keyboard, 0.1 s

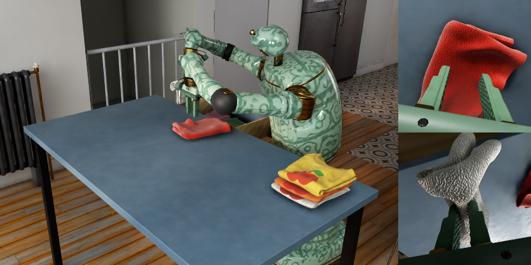R -65 611 2038, -18 93 -32, 64 -13 -76, 12. L -25 649 1716, -1 100 1, -57 -1 82, 40. Base. Camera 1553, 0 40 92, 100 0 0

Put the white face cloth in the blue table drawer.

R> d11 f5 w12 k1 l1 x6
